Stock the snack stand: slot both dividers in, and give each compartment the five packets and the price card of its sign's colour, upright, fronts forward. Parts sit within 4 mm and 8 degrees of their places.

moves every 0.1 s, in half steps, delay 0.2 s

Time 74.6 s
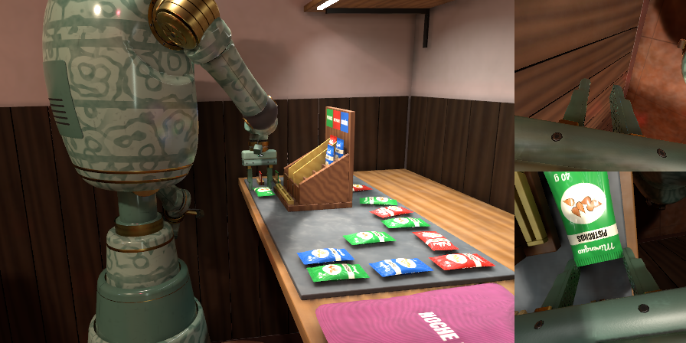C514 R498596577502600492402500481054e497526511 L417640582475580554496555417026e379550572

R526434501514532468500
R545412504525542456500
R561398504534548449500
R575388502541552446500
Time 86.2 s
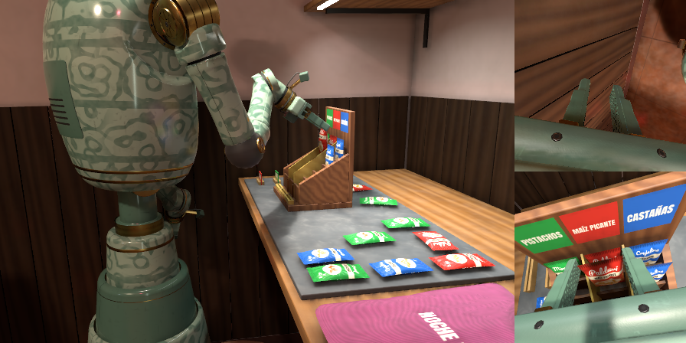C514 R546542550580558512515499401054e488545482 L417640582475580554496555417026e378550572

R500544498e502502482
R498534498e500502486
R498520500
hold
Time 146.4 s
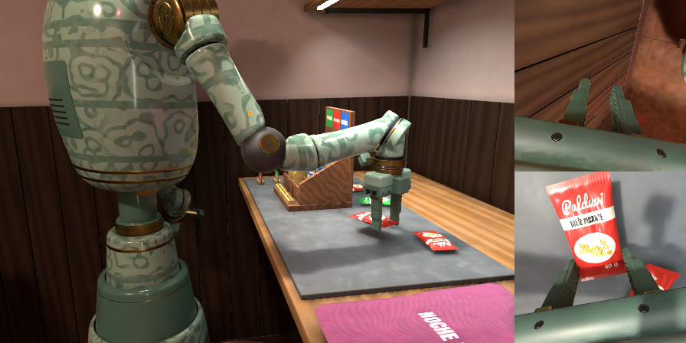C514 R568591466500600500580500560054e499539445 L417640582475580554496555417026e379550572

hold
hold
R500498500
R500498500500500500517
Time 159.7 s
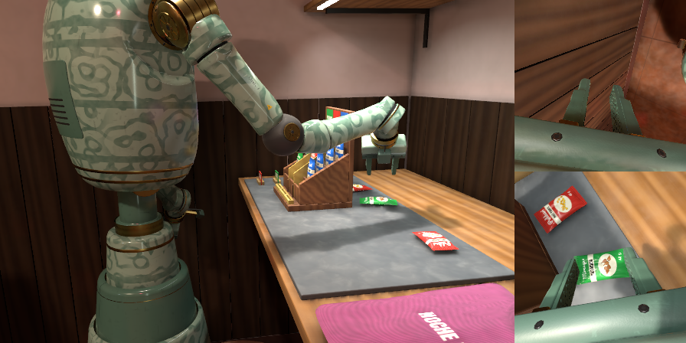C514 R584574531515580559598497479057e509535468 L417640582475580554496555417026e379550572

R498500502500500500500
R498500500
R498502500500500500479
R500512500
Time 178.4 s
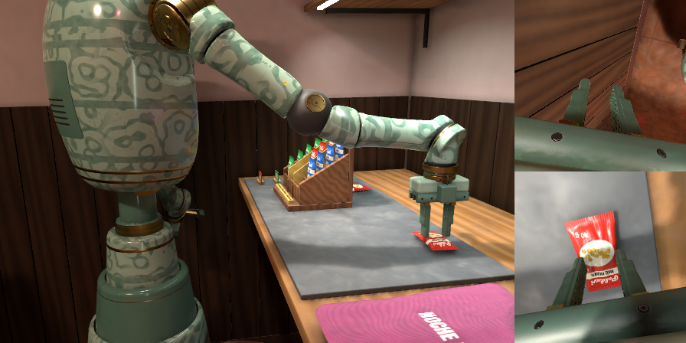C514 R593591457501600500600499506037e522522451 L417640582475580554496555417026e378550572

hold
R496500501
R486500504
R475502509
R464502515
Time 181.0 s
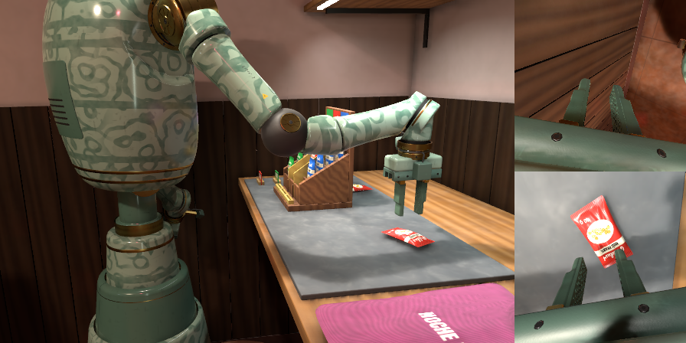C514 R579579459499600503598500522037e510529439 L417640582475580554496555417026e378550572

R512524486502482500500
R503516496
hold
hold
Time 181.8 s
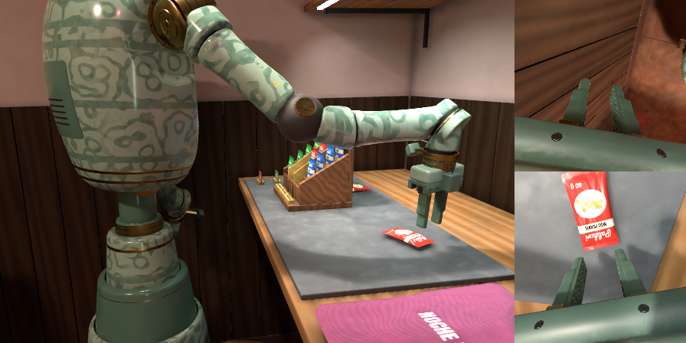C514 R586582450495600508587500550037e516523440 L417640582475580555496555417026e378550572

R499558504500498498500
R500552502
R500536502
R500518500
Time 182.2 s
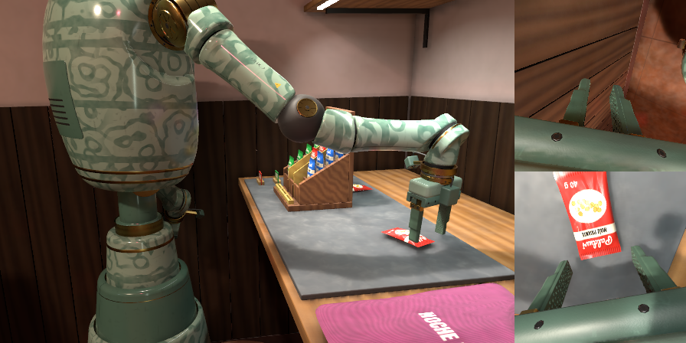C514 R586591451495600508586500550075e517524442 L417640582475580554496555417026e378550572

hold
hold
hold
R500500500500500500477
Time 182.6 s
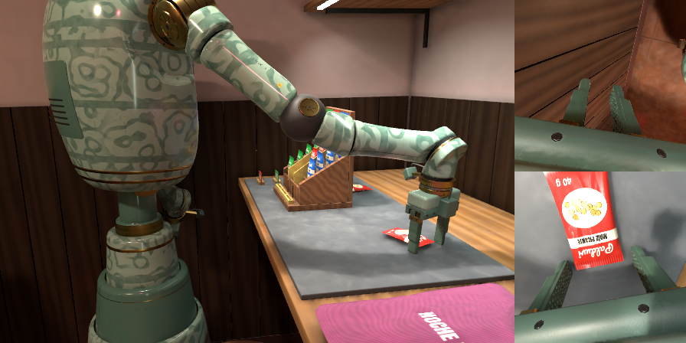C514 R586596451496600508586500551075e518524444 L417640582475580554496555417026e378550572

hold
hold
hold
hold
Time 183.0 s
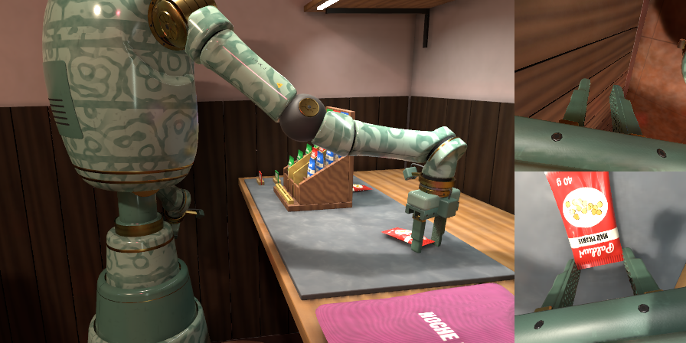C514 R586596451495600508586500551054e518524444 L417640582475580554496555417026e378550572

hold
R499488504499498496500
R492474513499492494500
R476458533497484492500
R463446553497478490500
R449440573496472488500e449536480
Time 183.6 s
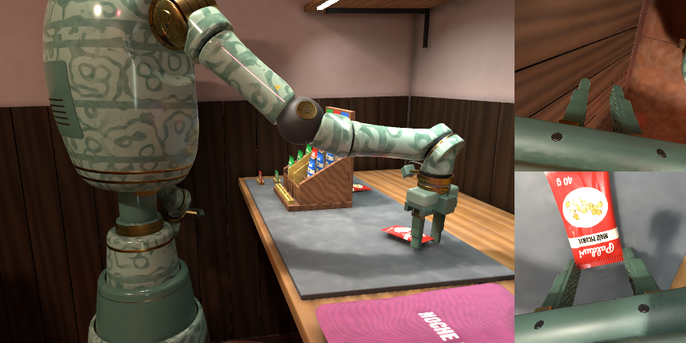C514 R586595452497600507586499552054e516525442 L417640582475580554496555417026e378550572

R439436585494468487500e452532488
R433438587492464485500e461526491
R427440588492462483500e469518492
R425442587489462481500e473516495
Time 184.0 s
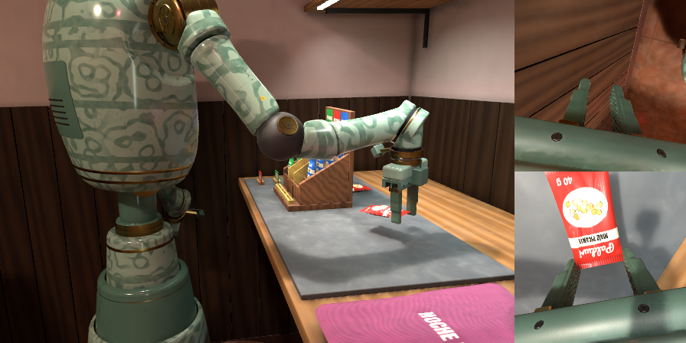C514 R578584464504600504575494566054e506532438 L417640582475580555496555417026e378550572

R420442585489462475500e475514497
R418444581488460469500e474514499
R415444578487460463500e474516503
R419444575486462457500e478518513
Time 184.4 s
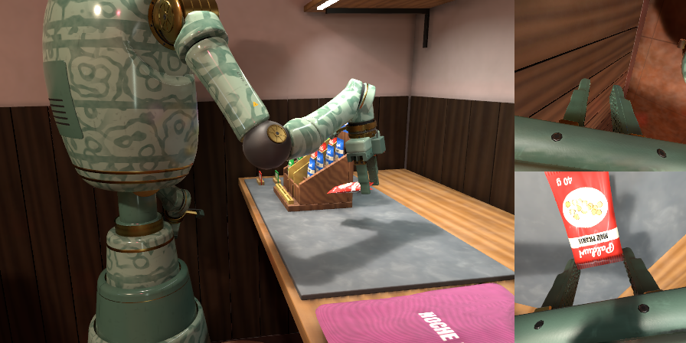C514 R561570484521598499551490585054e499536436 L417640582475580555496555417026e378550572

R422446579486464451500e479522525
R423446589487466447500e485522538
R430446596488470443500
R439448603492476441500
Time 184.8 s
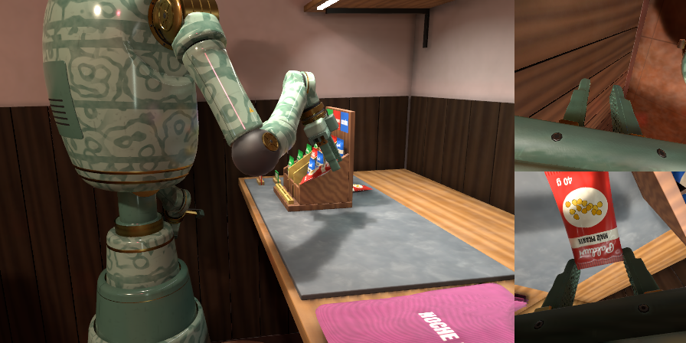C514 R545558500549587498522489597054e494540438 L417640582475580555496555417026e378550572

R448450612496480438500
R457454619498482438500
R465458620500484437500
R476468606501488443500
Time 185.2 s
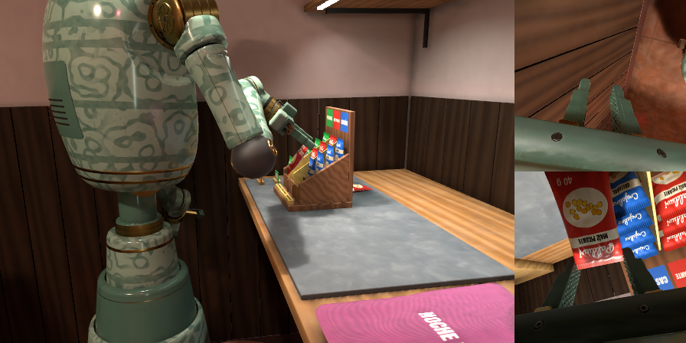C514 R532548521581559505500491600054e494543452 L417640582475580555496555417026e378550572

R483476589497490450500
R493490557495492462500e527482549
R502500530495494474500
R505504509496498486500
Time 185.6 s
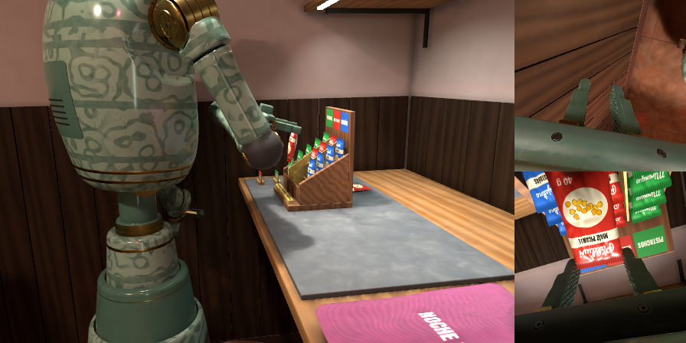C514 R526541541596525512489494599054e498542470 L417640582475580554496555417026e378550572

hold
hold
hold
R512510502498500500500
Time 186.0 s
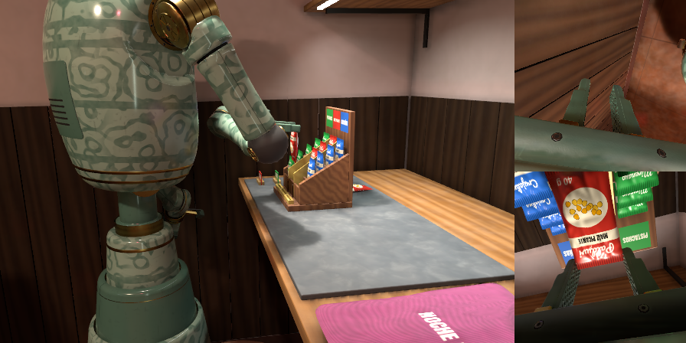C514 R526540547599509514486499599054e501540473 L417640582475580555496555417026e378550572

R525522505
R535532507498500500500
R537538507496500501500
R529544506
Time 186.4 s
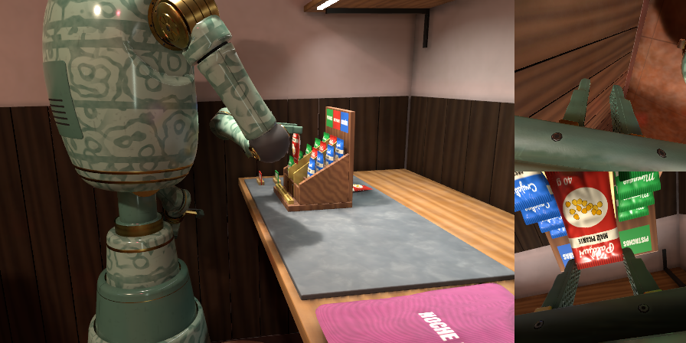C514 R528543547599509514486500599054e503540473 L417640582475580554496555417026e378550572

R517548504
R506550501500498500500
R500550500
R498546498
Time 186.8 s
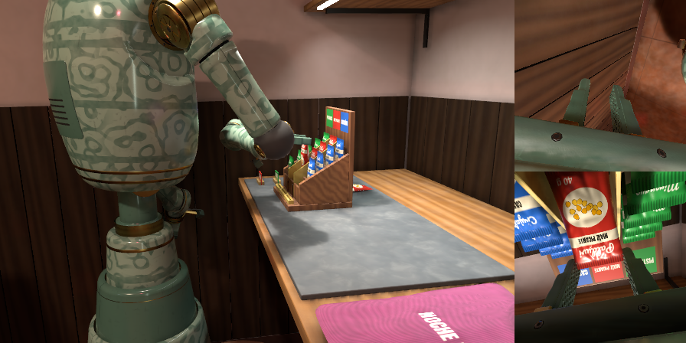C514 R534551548599510514486502599054e505538474 L417640582475580554496555417026e378550572

R498536500
R498520500
hold
hold
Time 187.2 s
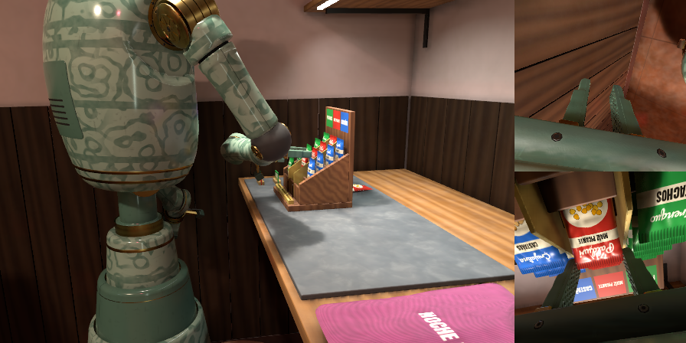C514 R534561548598509515485502599054e503539474 L417640582475580554496555417026e378550572

hold
R502500500500500500504
hold
hold
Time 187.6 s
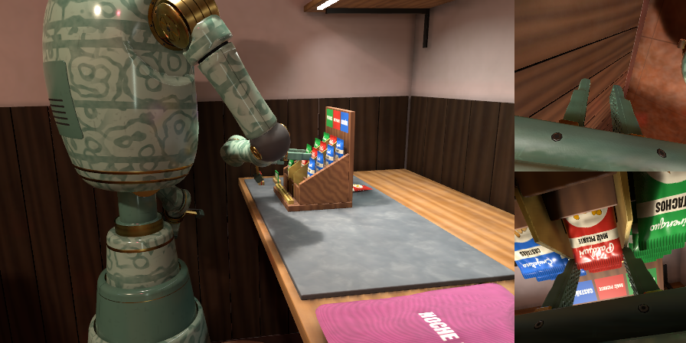C514 R534562548598509515485502599054e503539474 L417640582475580554496555417026e378550572

R500500500
hold
hold
hold
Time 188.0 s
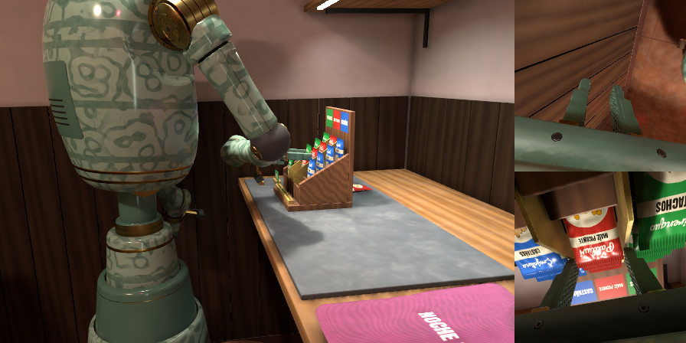C514 R534562548598509515485502599058e503539474 L417640582475580554496555417026e378550572

hold
R488492498 L482500502
R473484493 L458500503
R456478488e483510492 L426500506
R451480480e480512488 L406500506
R456488473 L414498507
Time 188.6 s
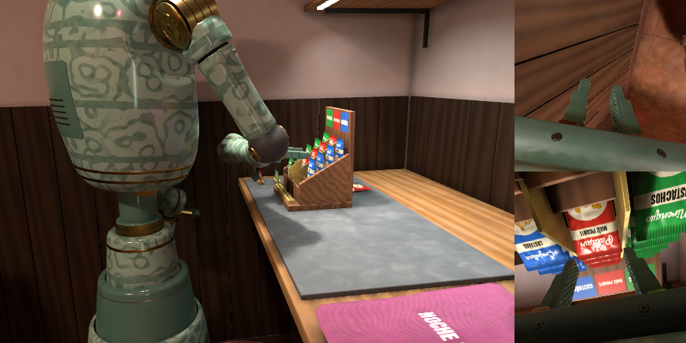C514 R531560548598510515485502599058e502540473 L411640583475580554496555417026e375549573

R466496474 L440498506
R482498484 L470500504
R495500495500502500500
hold
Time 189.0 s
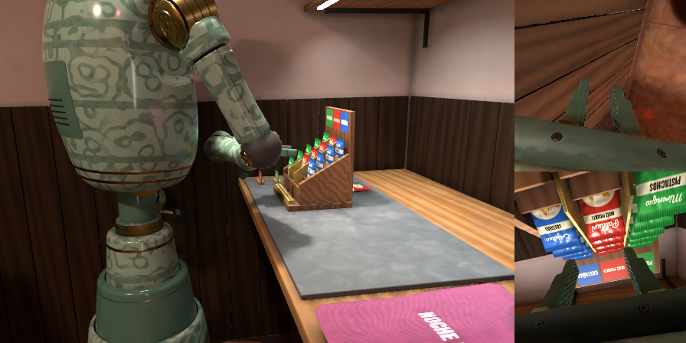C514 R522558543598510515485502599058e498543470 L396640584476580554496555417026e363546577

R500500500
R500498498 L502498500
R500488498e481498490 L502488500e486492474
R500470500e457492479 L502472500e474478443
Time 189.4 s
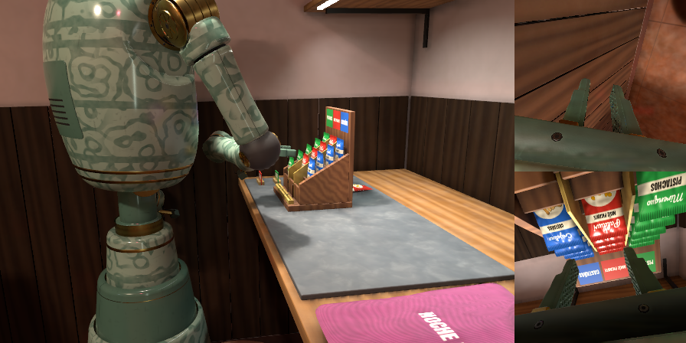C514 R522558543599510514486502599058e497543470 L396640584475580554496555417026e362546577

R498456500e443482477 L498458498e470464427
R498450498e441476480 L497452496e474458425
R500454500500500498500e441474482 L498454498e482458426
R502466500e442474485 L498464498e495462428
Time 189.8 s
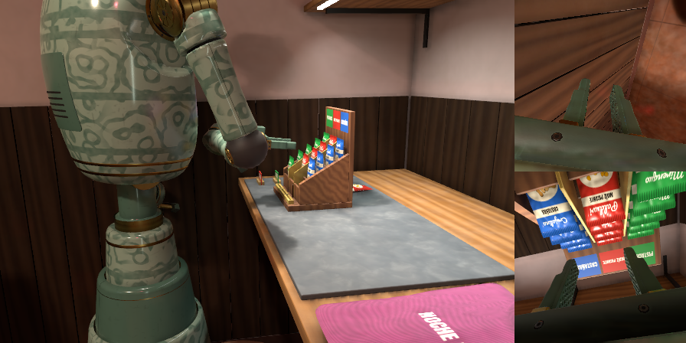C514 R522551543599510514486502599058e490542466 L396634584475580554496555417026e358542568

R500484498e446488489 Le502478437
Re465500493 L498496498500500500500
hold
hold
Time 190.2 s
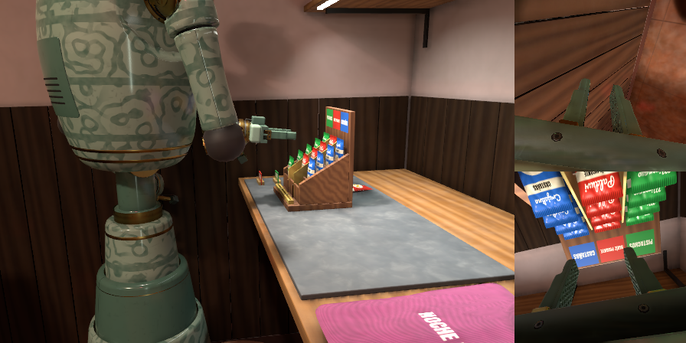C514 R522545543599509514486502599058e478537464 L396628584475580554496555417026e357534554

hold
R500498500
B503500505
B509500514
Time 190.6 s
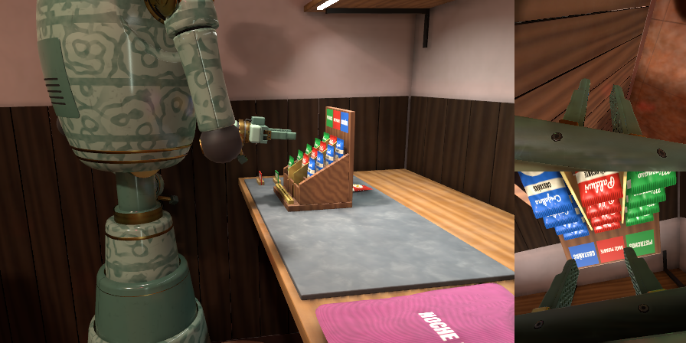C514 R522546543599509514486502599058e476538463 L396628584475580554496555417026e356535552

B516501526
B522501536
B527502545
B531502552
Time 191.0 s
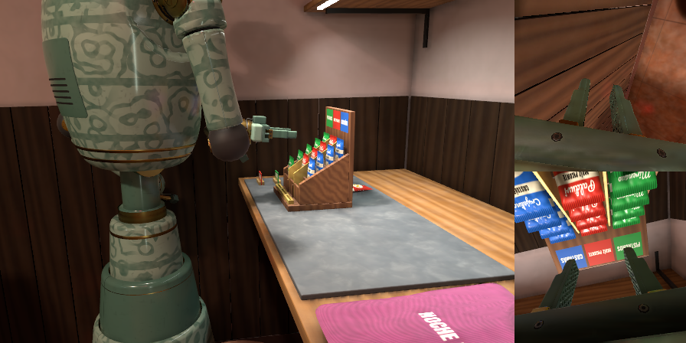C514 R523545551598509519480502598058e480537468 L395628586473580553500555417026e357535552

B534503557
B536503560
B536503560
B536503559
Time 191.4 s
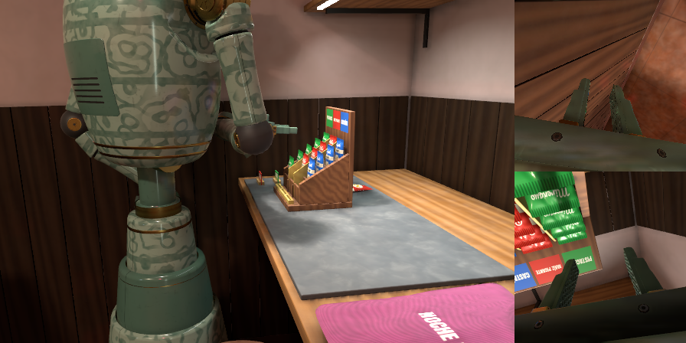C514 R524546576594509534466502594058e494537487 L392628592465580548513555418026e359535553

B533503554
B529502548
B524501540
B518501529
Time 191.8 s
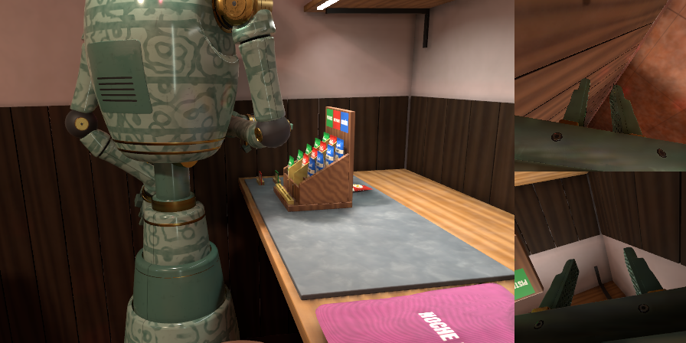C514 R521546604587509549451502587058e505537510 L388628597457580542526555421026e362535553

B511501519
hold
hold
hold
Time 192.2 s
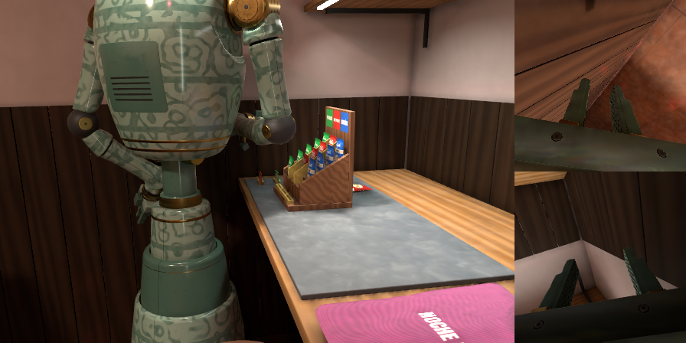C514 R517546617583509555444502583058e510537524 L385628599454580538532555423026e364535554

hold
hold
hold
hold
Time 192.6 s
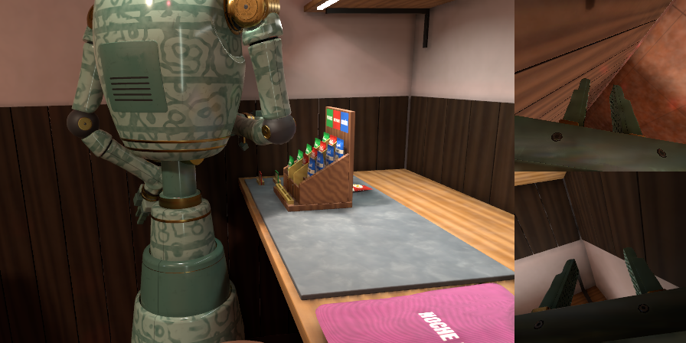C514 R517545616583509555444502583058e510537524 L385628599454580539532555423026e364535554

R502500498500500502479
R505508495497500506500
R515516490494502515500
R529532478490506530500
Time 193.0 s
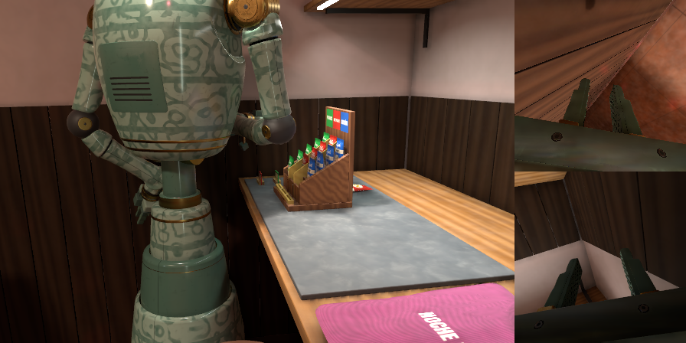C514 R517546616583510555444502583037e510537524 L385628599454580539532555423026e364535554

R542546468484510546500
R557564454478514561500
R567576445475520572500
R569580443471526574500
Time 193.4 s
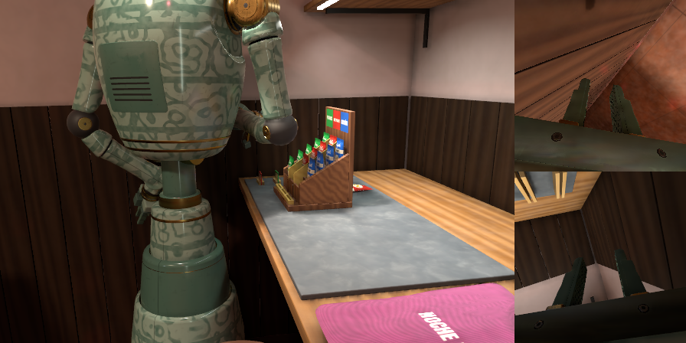C514 R524553611580536549449496586037e511538520 L385628599454580539532555423026e364535554

R563574443469530575500
R544564454470530564500
R532554464473526552500e475504540
R517540478479520537500
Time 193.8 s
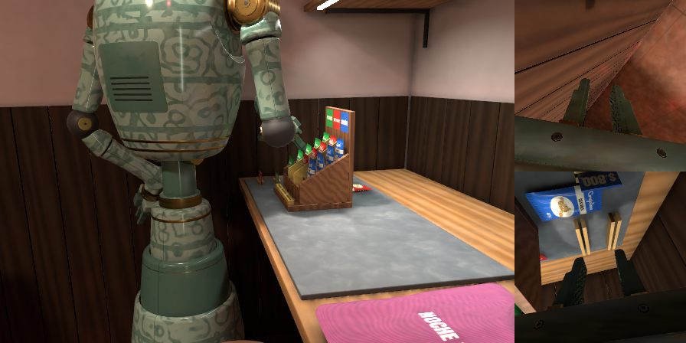C514 R538569599556579524470492595037e509538514 L385628599454580539532555423026e364535554

R506526487487512522500
R499512496493506509500
hold
R500500500500500500500
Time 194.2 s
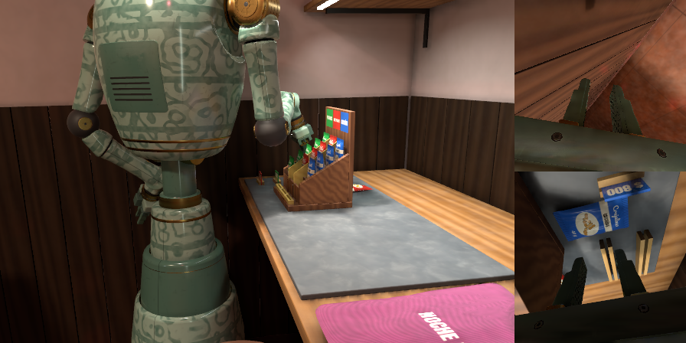C514 R541577595537593507483500599037e505538521 L385628599454580539532555423026e364534554

hold
hold
R500512500
R498528500
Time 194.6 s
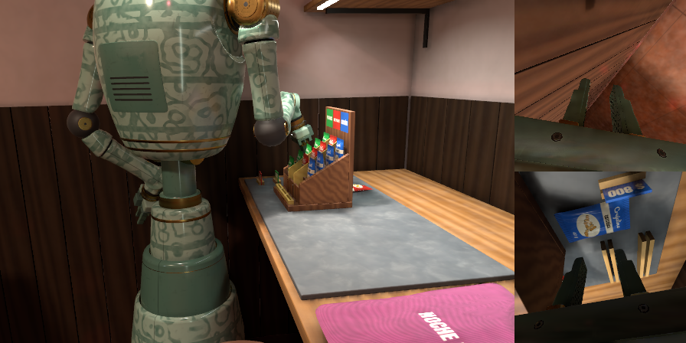C514 R541577595537593506483500599037e505538522 L385628599454580539532555423026e364535554

R498548498
R498560498500498500500
R500554498
R500538500
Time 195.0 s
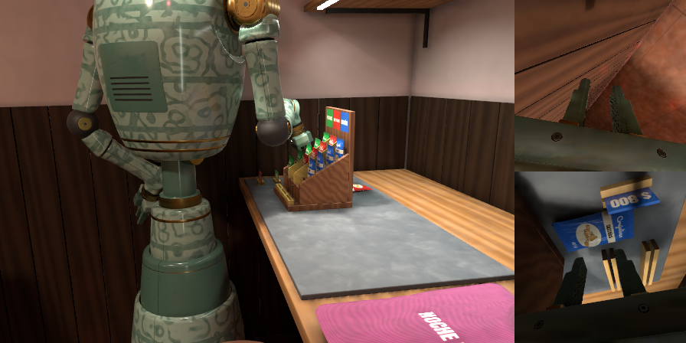C514 R541583595537593506483500599037e506538521 L385628599454580539532555423026e364534554

R498518500
hold
hold
R500502502
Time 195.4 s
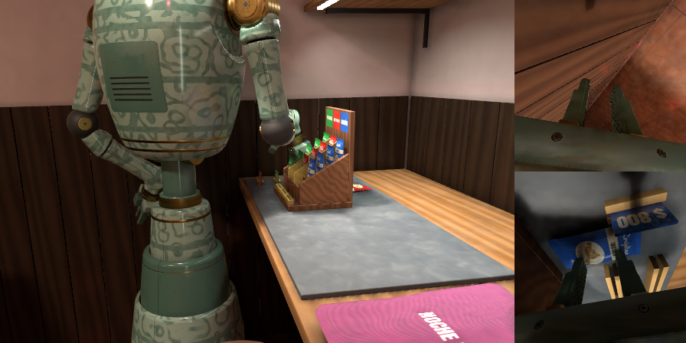C514 R541591595537593507483500598037e509538520 L385628599454580539532555423026e364534554

R498502512
R497502525
R495502537
R494502543
R490502548
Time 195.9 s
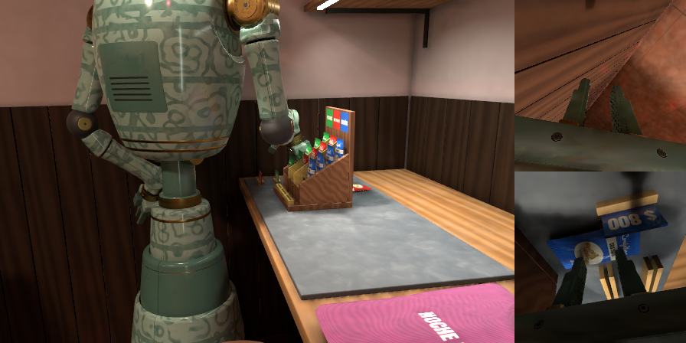C514 R541591597537593506483501598037e509538522 L385628599454580539532555423026e364534554

R490502548
R492502547
R492502547
R492502549
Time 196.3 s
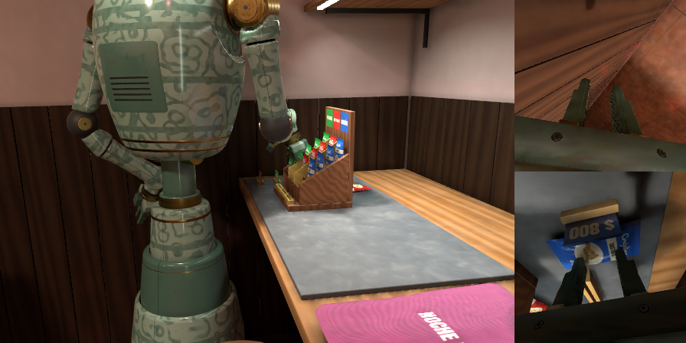C514 R539591607537593506483501598037e508537531 L385628599454580539532555423026e364534554

R490502548
R493502541
R495502535
R497502521
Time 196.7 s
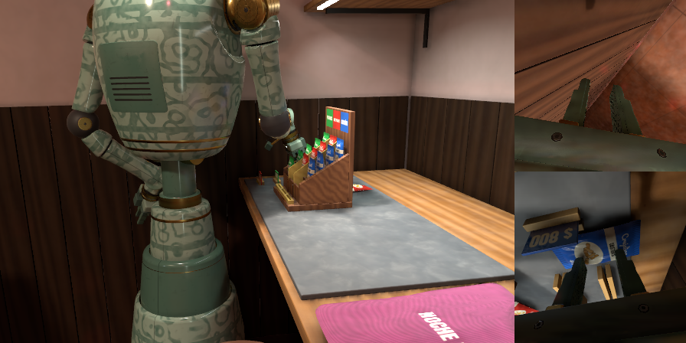C514 R538591616537593506483501598037e508535540 L385628599454580539532555423026e364534554

R497502508
hold
hold
R498490502
R496476503
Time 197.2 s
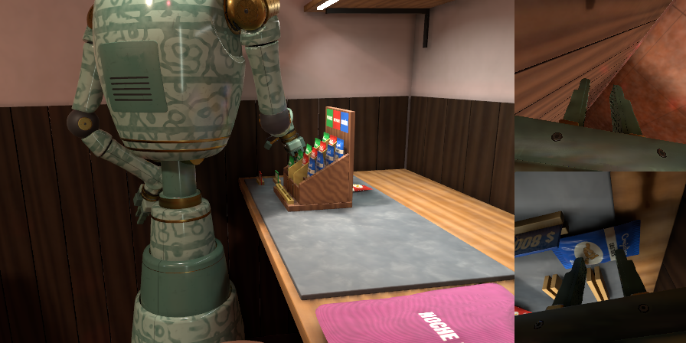C514 R538591619537593506483501598037e508533544 L385628599454580539532555423026e364535554

R486454500
R473438495
R461426493
R459426493
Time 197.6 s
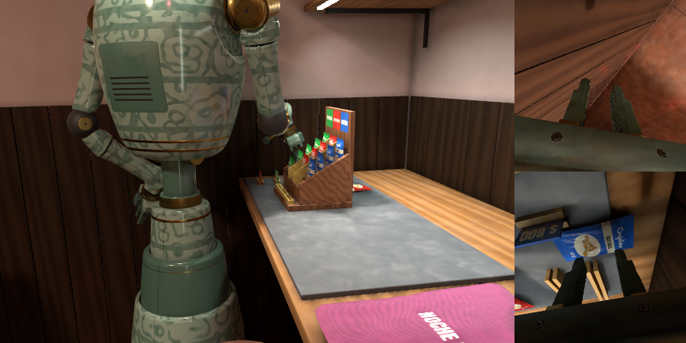C514 R536585619537593507482500598037e507534544 L385628599454580539532555423026e364535554

R467440494
R481464494
R492482497
hold
